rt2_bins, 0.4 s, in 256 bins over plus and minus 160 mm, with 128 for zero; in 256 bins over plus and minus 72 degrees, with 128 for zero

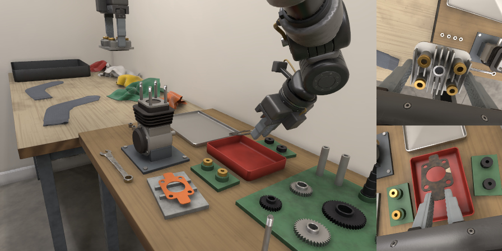R 677 -178 97, -1 57 -82, 100 3 1, 21. L 452 215 275, 0 0 -100, 6 -100 0, 86. Base. Camera 235 -590 339, 47 80 -37, 87 -49 3

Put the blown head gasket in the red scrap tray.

0 127 128 119 128 128 128 255 128 128 128 128 128 128 78 128 128 128
